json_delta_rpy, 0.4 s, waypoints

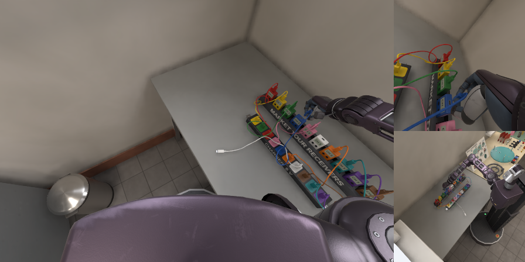R 447 -423 924, 5 1 -100, 99 -9 5, 1, tips 15 27 91, 16 43 92, 5 38 53, -8 36 47, -19 35 43. Base. Head 0 63. Camera 113 -4 1432, 45 0 -89, 0 -100 0

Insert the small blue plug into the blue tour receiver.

{"arm": {"position": {"x": 0.3, "y": -4.1, "z": 0.8}, "rotation": {"roll": 1.1, "pitch": -0.5, "yaw": -33.2}, "grip": 0.00, "thumb": {"thumb_x": 2.2, "thumb_y": 17.6, "thumb_z": -9.4}, "index": {"index_x": 3.9, "index_y": -16.0, "index_z": -13.3}, "middle": {"middle_x": 0.0, "middle_y": 0.0, "middle_z": 0.1}, "ring": {"ring_x": -0.1, "ring_y": 0.3, "ring_z": 0.3}, "little": {"little_x": 0.2, "little_y": 0.1, "little_z": 0.0}}, "base": {"forward": 0.1, "left": -0.1, "turn_left": 0.0}, "head": {"pan": 0.1, "tilt": -0.1}}
